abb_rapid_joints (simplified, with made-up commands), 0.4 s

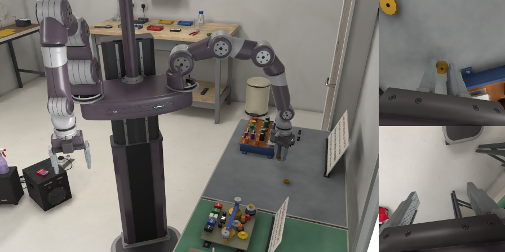R joints 16 17 29 123 0 11 -16, 321 -259 245, 0 0 -100, 0 100 0, 94. L joints 72 67 23 72 0 18 43, 192 594 44, 0 0 -100, -91 -42 -1, 23. Torso joints 915. Base. Camera 1402 -136 938, -85 22 -47, 26 97 -1
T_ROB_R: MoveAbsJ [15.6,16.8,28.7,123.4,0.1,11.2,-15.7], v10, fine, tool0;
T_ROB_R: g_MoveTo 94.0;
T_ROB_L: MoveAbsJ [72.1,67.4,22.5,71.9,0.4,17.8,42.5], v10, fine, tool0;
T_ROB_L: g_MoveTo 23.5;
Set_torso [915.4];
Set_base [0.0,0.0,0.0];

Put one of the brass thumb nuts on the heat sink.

T_ROB_R: MoveAbsJ [15.5,16.7,28.7,123.5,0.1,11.2,-15.6], v10, fine, tool0;
T_ROB_L: MoveAbsJ [77.9,56.8,22.7,79.0,0.0,21.4,47.1], v200, fine, tool0;
T_ROB_L: g_MoveTo 1.3;
Set_base [0.0,-0.1,0.0];
